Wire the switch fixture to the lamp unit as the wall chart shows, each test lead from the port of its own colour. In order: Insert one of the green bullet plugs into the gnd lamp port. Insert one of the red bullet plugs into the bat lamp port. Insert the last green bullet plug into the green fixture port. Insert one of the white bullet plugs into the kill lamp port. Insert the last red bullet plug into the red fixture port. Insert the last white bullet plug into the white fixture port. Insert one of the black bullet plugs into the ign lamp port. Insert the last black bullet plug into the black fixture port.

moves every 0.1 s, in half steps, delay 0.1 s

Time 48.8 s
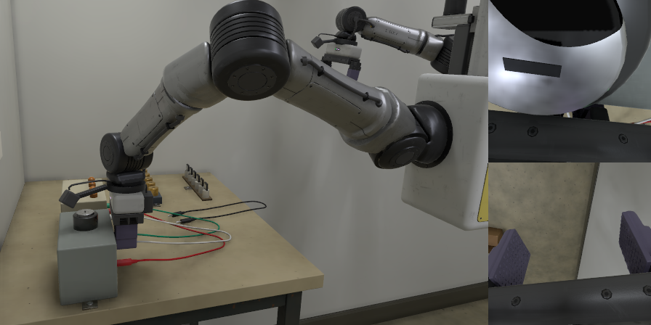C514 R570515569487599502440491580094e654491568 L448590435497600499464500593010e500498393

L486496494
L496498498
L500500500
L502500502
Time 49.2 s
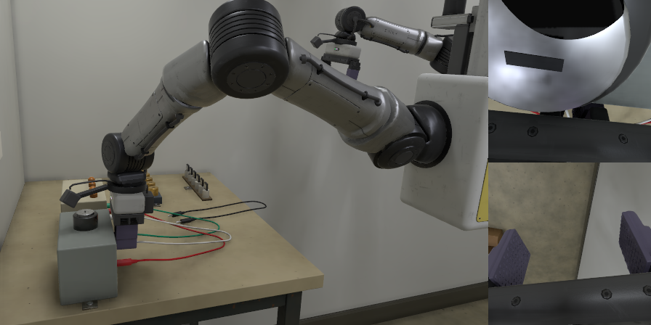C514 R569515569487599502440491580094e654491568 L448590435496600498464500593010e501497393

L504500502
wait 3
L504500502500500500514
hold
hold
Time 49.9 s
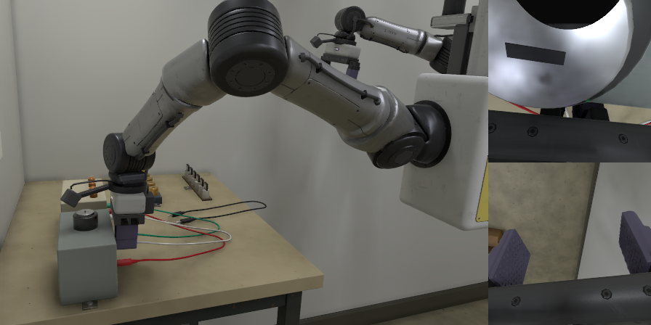C514 R569515569487599502440491580094e654491568 L448590435495600498464500593010e501497393

hold
hold
hold
L504488502
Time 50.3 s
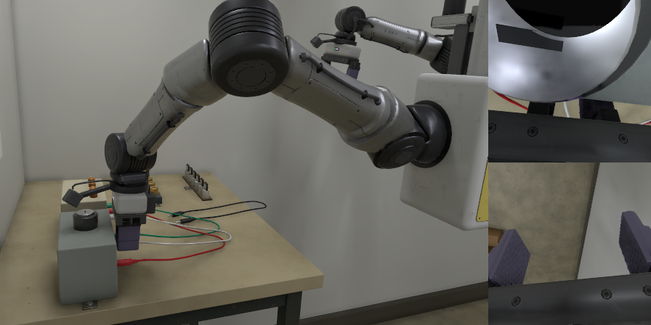C514 R569515569487599502440491580094e654491568 L448590436495600498464500593024e501497393

L514468508
L521464531500498500500
L524480565500492500500
L521494595500488500500
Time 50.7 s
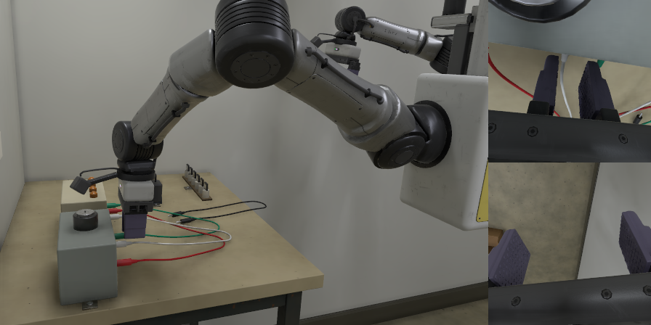C514 R569516569487599502440491580094e654491568 L451585440495600498462500593024e502494392

L521500609500486500500e459530537
L521502613500484500500
L521504611502484500500
L521504611502484500500
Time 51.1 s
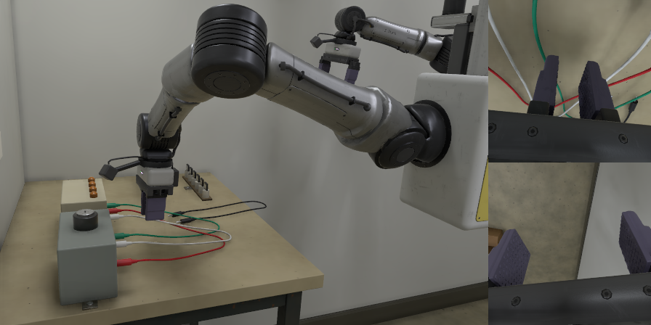C514 R569515569487599502440491580094e654491568 L456585463495600497453500588024e495499400

L519504611500484500500
L519504613500486500500
L521504613500486500500
L521502605502486500500
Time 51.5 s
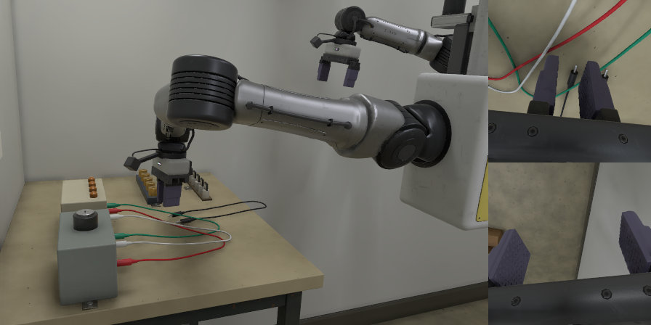C514 R569515569487599502440491580094e654491568 L460586486495600497443500582024e485515410

L518502592502486500500
L514502574500490500500
L509502550500494500500
L505500526
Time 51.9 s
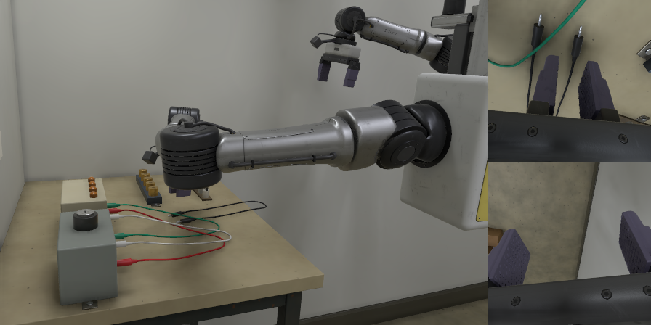C514 R569515569487599502440491580094e654491568 L464586504496600497436500577024e479542424

L502500508
hold
L500502500
hold
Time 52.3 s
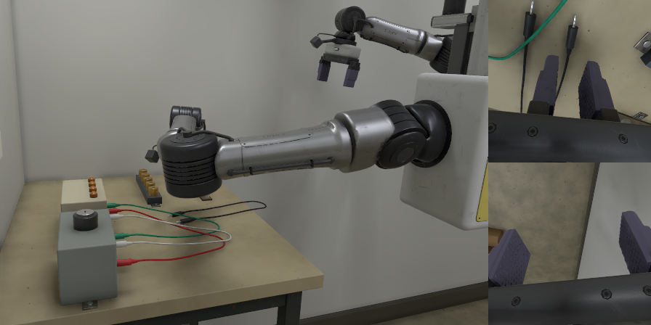C514 R569515569487599502440491580094e654491568 L464586506496600497436500577024e479546428

hold
L500522500500498500500
L498544500500496500500
L500560502
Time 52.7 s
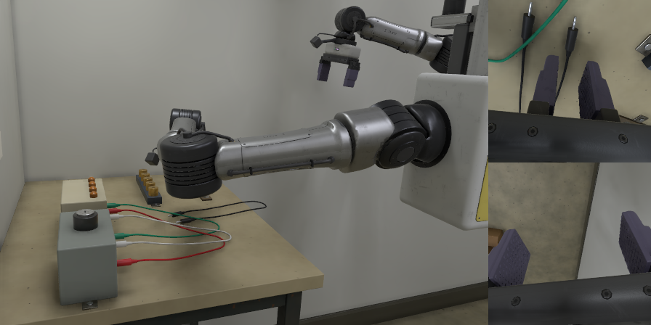C514 R569515569487599502440491580094e654491568 L464589507496600497435500576024e479546427

L500560500
L500548500
L500532500
L500516500
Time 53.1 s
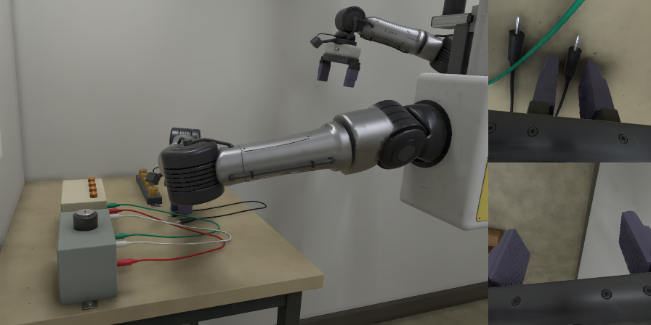C514 R569515569487599502440491580094e654491568 L464601507496600497434500575024e480550428

hold
hold
L500502500500500500476
hold
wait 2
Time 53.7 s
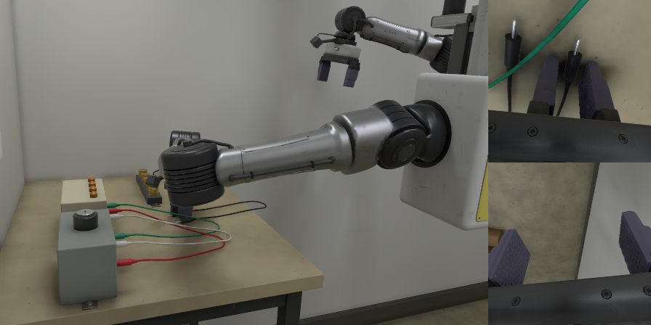C514 R569515569487599502440491580094e654491568 L464601507496600497434500575024e480551428

hold
hold
L500496500
L500474500
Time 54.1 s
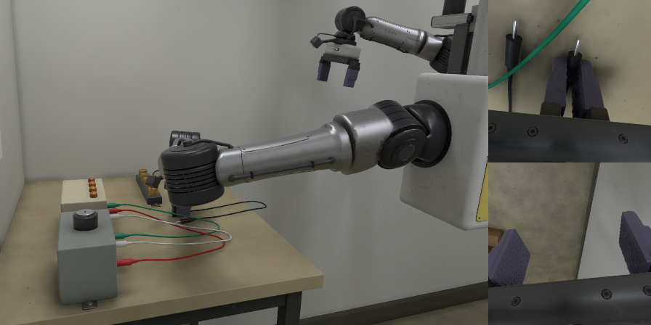C514 R569515569487599502440491580094e654491568 L464601507496600497434500576010e480550428

L498448500
L490428498500502500500
L478424495500506500500
L448450487500516500500
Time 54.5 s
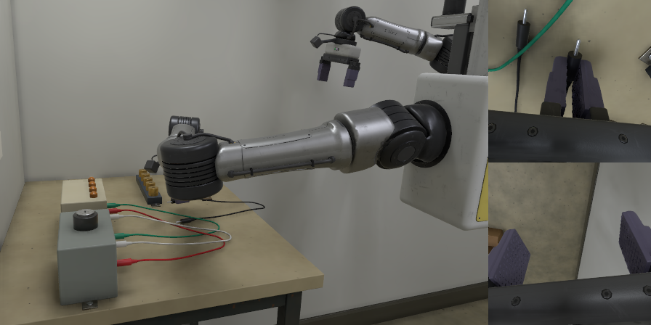C514 R569515569487599502440491580094e654491568 L463590506496600497435500576010e479547427

L419480478500526500500
L401496473500532500500
L397498473500532502500
L411502478500530502500
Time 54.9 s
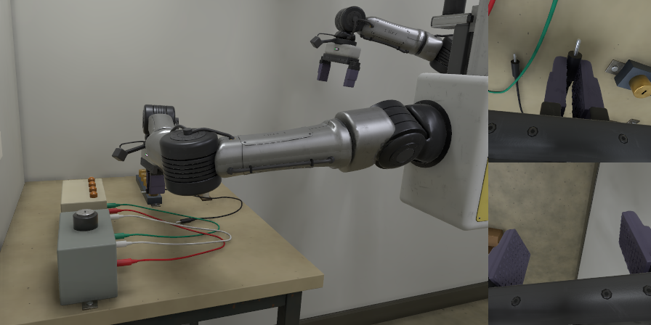C514 R569515569487599502440491580094e654491568 L446585502496600498451500587010e479545427

L429506480498524502500
L450520485498514502500
L466530489
L476526491
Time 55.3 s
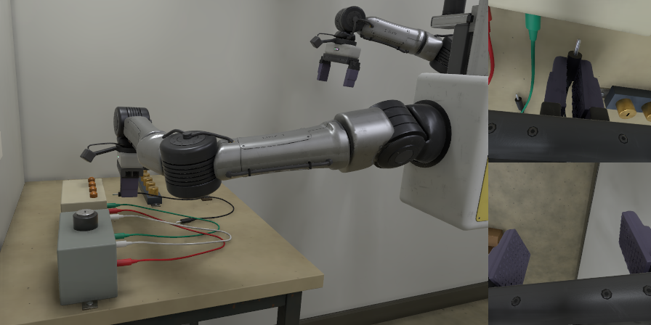C514 R569515569487599502440491580094e654491568 L432588498495600498464500593010e479547431

L480512493500500500500
L486502496
hold
hold
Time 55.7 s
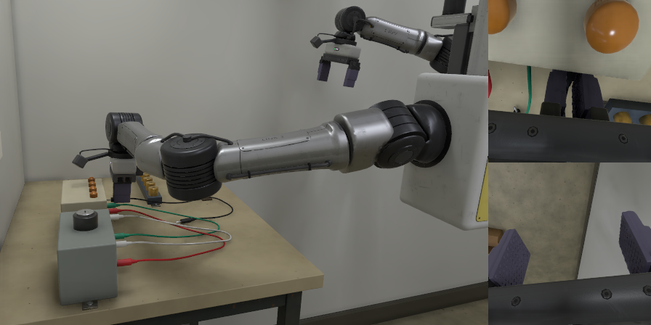C514 R569515569487599502440491580094e654491568 L428590497495600498464500593010e479548432

L502502500
hold
hold
hold
L496500498
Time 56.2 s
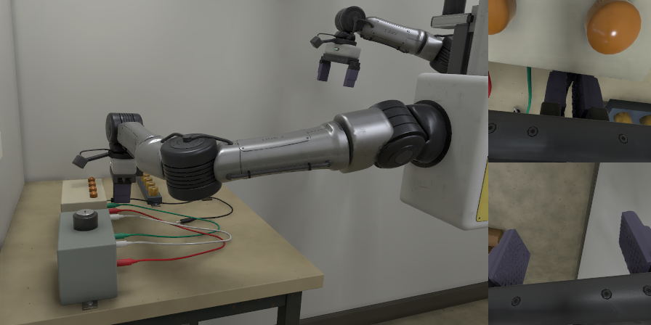C514 R569515569487599502440491580094e654491568 L428590497495600498464500593010e479549432

L492500498
L490498498
L490498496
L488498494
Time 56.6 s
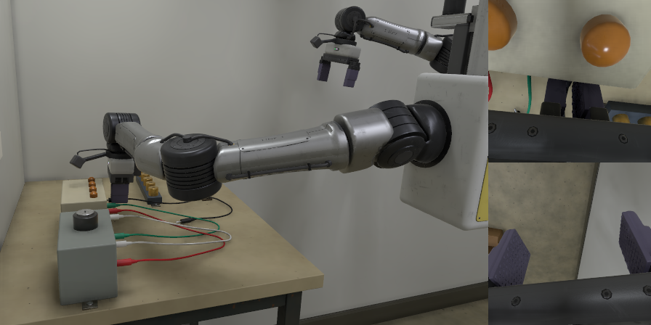C514 R569515569487599502440491580094e654491568 L427590496495600498464500593010e479549433

L482498492
L480496489
L478496489
L476494487
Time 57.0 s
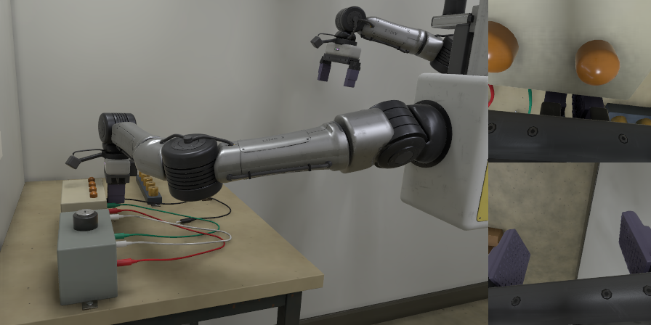C514 R570515569487599502440491580094e654491568 L425590495496600498464500593010e479549433

L478494485
L480494487
L482494488
L490496494
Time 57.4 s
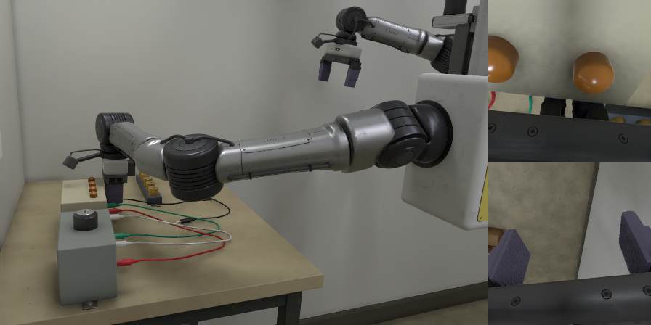C514 R570515570487599502440491580094e654491568 L424590495497600499464500593010e479549434

L498498500
L500500500
L504500502
hold
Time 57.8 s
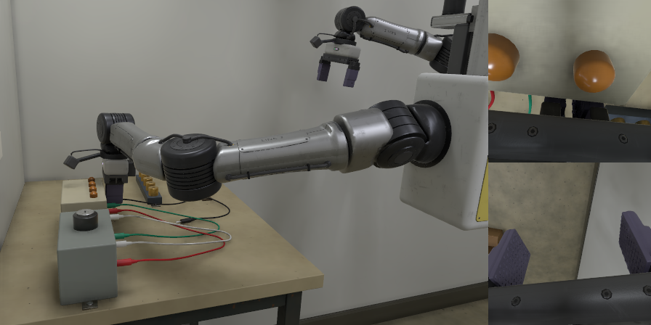C514 R569515569487599502440491580094e654491568 L424590495495600498464500593010e479549434

hold
hold
L504500500500500500514
hold
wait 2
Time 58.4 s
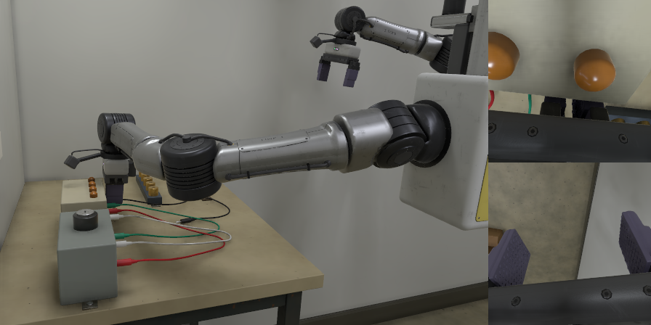C514 R569515569487599502440491580094e654491568 L424590495495600498464500593012e479549433

hold
hold
L506488502
L516470506
